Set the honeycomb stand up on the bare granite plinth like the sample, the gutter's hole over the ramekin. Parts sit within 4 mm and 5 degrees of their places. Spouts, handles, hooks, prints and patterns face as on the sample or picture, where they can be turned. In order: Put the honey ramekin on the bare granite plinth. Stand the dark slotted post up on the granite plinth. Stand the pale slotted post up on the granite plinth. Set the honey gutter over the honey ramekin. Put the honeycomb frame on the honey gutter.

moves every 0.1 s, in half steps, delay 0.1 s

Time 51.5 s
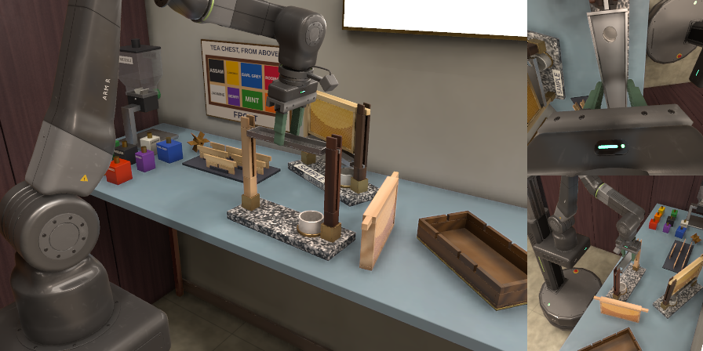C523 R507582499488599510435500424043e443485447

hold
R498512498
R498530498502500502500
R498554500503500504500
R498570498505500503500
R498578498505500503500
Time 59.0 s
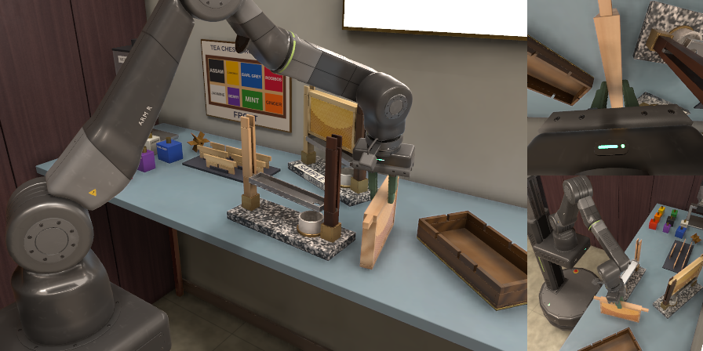C523 R557607480510597523410499543026e474501447

R496406511500474498500
R484404523500460500500
R470416536500448500500
R452434549502440500500
R437446556502438500500
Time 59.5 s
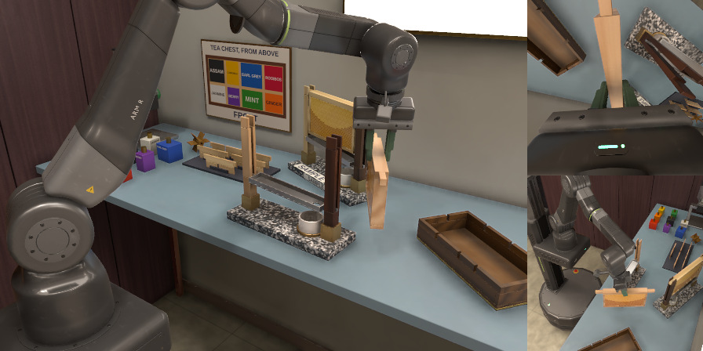C523 R552586486502597524400500509026e468497446

R427456558502438500500
R421460559502438500500
R419464556500438500500
R418464550500438500500
R415464538502444500500
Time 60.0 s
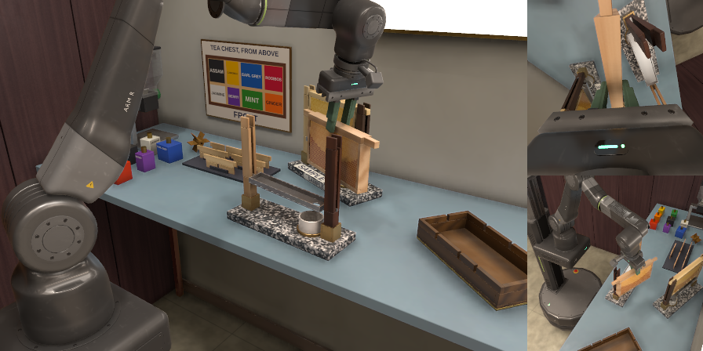C523 R532576502487597521413500451026e460493450

R417466525502452500500
R435474514500466500500
R458484506500480500500
R482490501502490500500
R494494499
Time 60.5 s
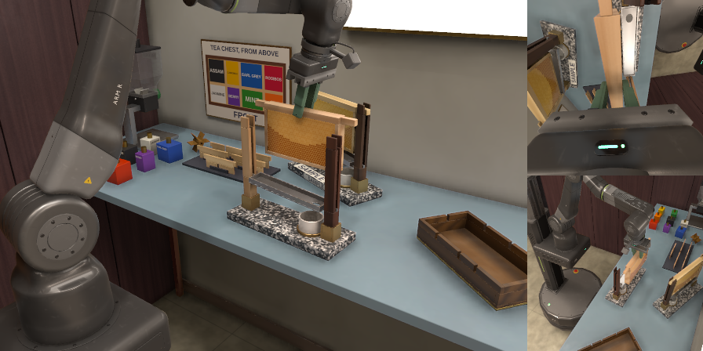C523 R516570508481597517435500424026e450489451

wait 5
R500496498
hold
hold
hold
R487496486
R479496475
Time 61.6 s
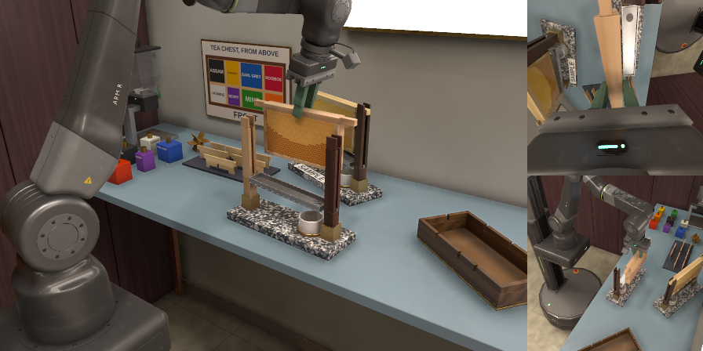C523 R516570507481597517435501424026e450489450

R472494467
R469494465
R472498469
R479502475
R487508486498500502500
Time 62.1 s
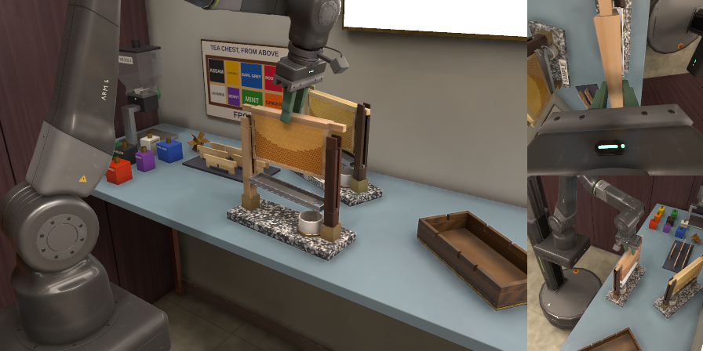C523 R509571499481597517435501424026e444485444

R495512495
R500516500500500500500
R498516498
R495518497
R498518498
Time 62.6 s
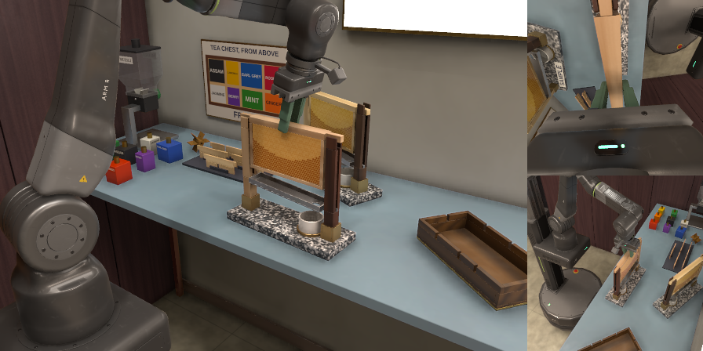C523 R508576498480597517435500424026e444485444

R500514500
R498508498
R498502498
hold
hold
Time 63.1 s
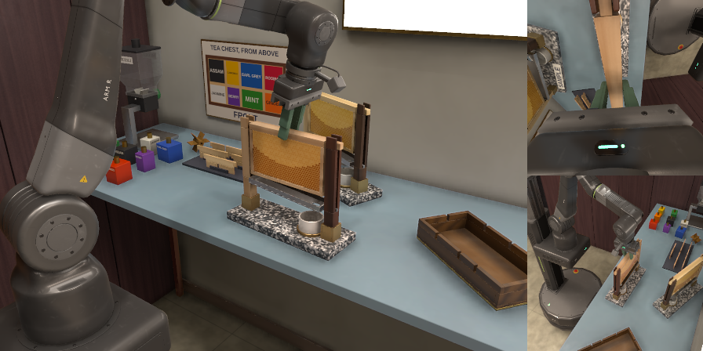C523 R508579498481597517435500424026e445486445

R498496498
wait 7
R498498498500500500522
hold
hold
hold
hold
hold
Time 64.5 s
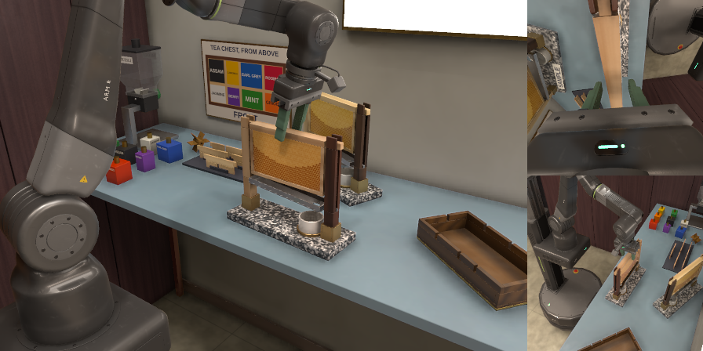C523 R508579498480597517435500424048e445486445

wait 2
R498484498
R498464498
R495440495
R490424488
R476426468
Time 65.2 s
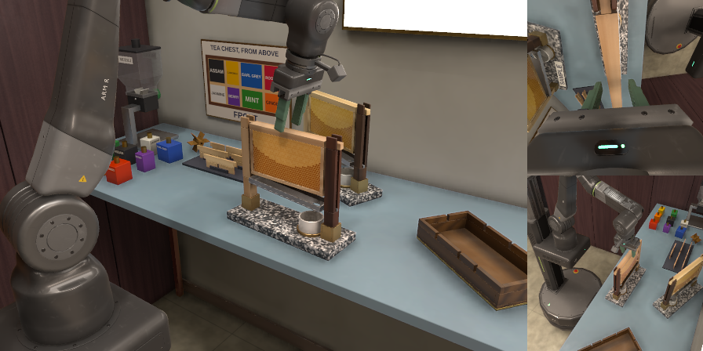C523 R508572498480597516435500424048e443484444

R465436454
R466456457
R476474470
R489490484
hold
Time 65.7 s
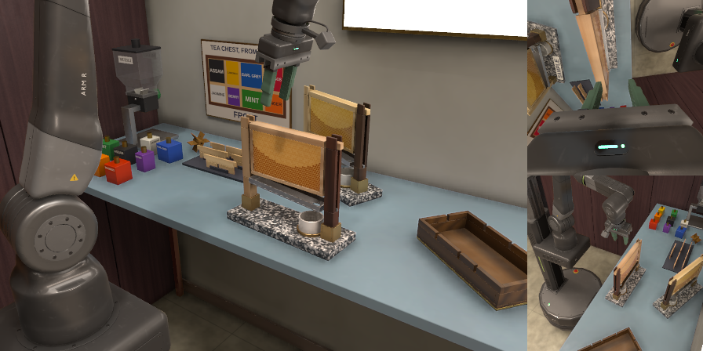C523 R501557489481597517435500424048e433480434

R498500500
hold
hold
hold
hold
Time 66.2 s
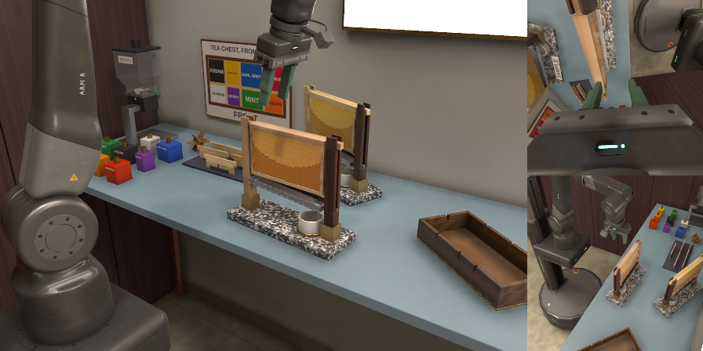C523 R500557488480597516435500424048e433480434

hold
hold
hold
hold
hold
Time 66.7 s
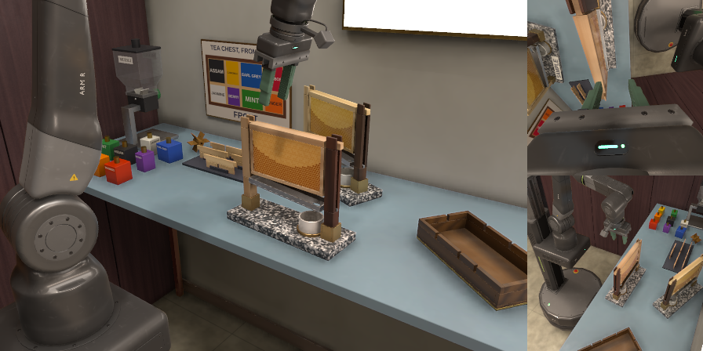C523 R500557488480597516435500424048e433480434

done
